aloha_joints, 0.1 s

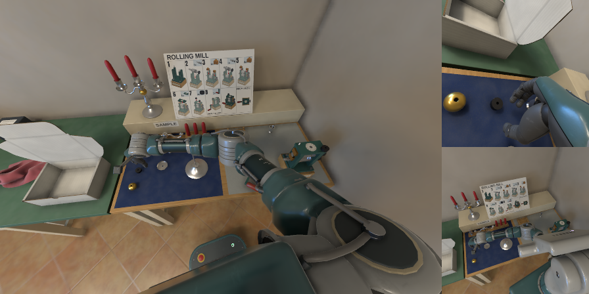R joints 61 0 -84 69 41 -52 33, 559 226 56, 1 0 -100, 73 68 0, 37, tips 15 20 125, 24 73 125, 6 73 125, -10 40 66, -21 40 60. Torso joints 734. Camera 123 -23 665, 55 -18 -82, -31 -95 0
[1.056, 0.000, -1.459, 1.205, 0.709, -0.916, 0.572, 0.39, 0.015, 0.020, 0.125, 0.024, 0.073, 0.125, 0.006, 0.073, 0.125, -0.010, 0.040, 0.066, -0.021, 0.040, 0.060, 0.734]

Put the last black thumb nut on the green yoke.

[1.053, -0.079, -1.469, 1.096, 0.765, -0.860, 0.461, 0.38, 0.014, 0.021, 0.124, 0.024, 0.072, 0.126, 0.006, 0.073, 0.125, -0.010, 0.040, 0.066, -0.021, 0.040, 0.060, 0.734]
